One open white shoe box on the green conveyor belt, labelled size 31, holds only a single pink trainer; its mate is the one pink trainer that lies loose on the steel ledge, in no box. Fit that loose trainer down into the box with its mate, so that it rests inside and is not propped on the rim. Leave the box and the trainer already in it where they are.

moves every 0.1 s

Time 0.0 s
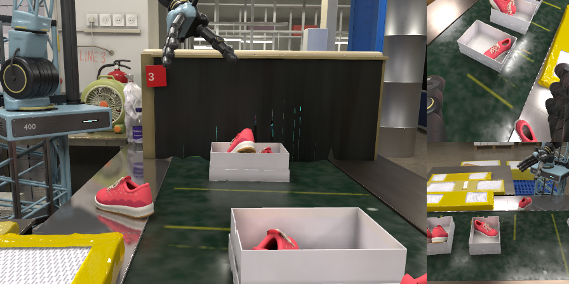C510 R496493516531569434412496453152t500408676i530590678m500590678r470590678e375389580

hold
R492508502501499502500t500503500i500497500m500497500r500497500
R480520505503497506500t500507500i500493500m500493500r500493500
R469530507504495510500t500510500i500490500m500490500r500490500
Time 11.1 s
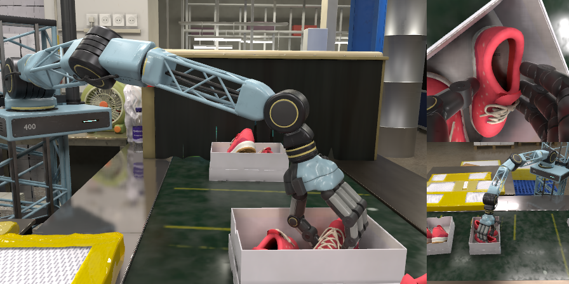C510 R564588441535593490574466442053t500461676i530538678m500538678r470536678e436497493

Rt500499500i500501500m500501500r500501500
Rt500495500i500505500m500505500r500505500
Rt500491500i500509500m500508500r500509500
Rt500491500m500508500r500510500
Rm500505500
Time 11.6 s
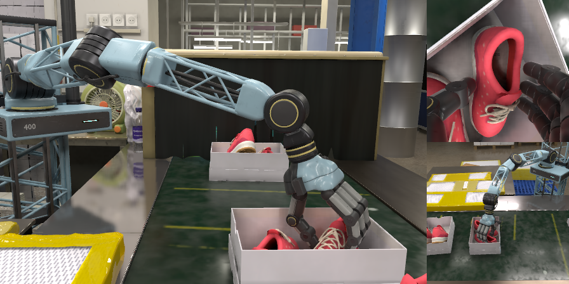C510 R564587441535593490574466442067t500455676i530545678m500544678r470543678e436497493

Ri500501500m500502500
hold
R500491500
R500476500
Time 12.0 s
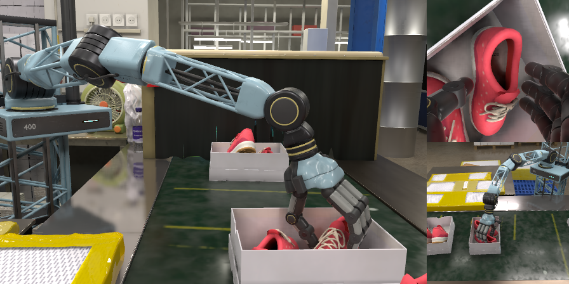C510 R564585441535593490574466442071t500452676i530547678m500546678r470546678e435496493

R499461500
R499451500e497472504
R497447502
R493446506
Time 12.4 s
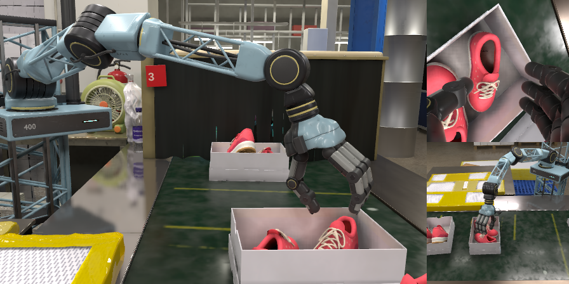C510 R563564442535593489574465442071t500452676i530547678m500546678r470546678e433485494

R483451511
R474458517
R470466520
R473475518e471461497
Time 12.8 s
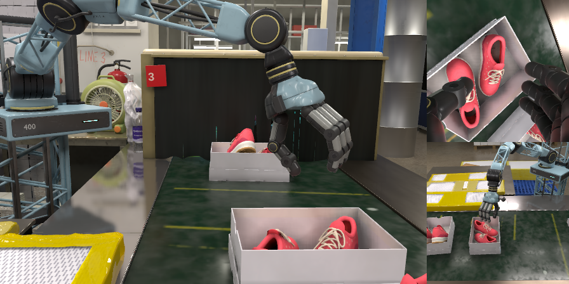C510 R553547449536593489574465442071t500452676i530547678m500546678r470547678e420465491

R482486512e482475500
R492494506
hold
hold
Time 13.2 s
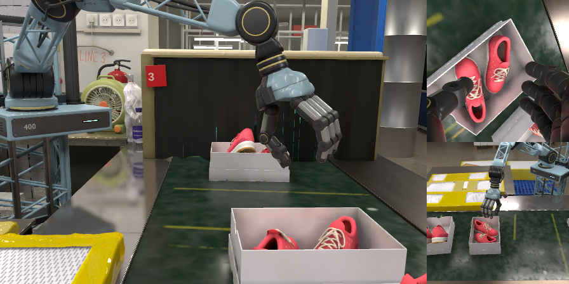C510 R550545451535593489574465442071t500452676i530547678m500546678r470547678e416458492

hold
hold
hold
hold
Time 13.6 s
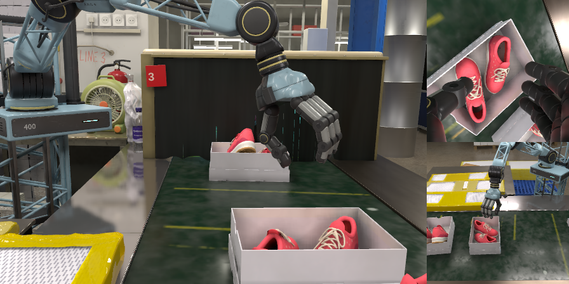C510 R550545451535593490574466442071t500452676i530547678m500546678r470547678e416458492

hold
hold
hold
hold
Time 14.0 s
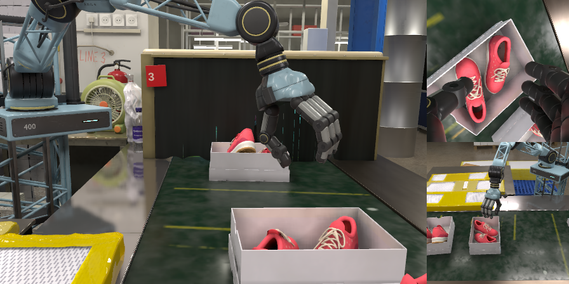C510 R550545451535593490574466442071t500452676i530547678m500546678r470547678e416459492

done
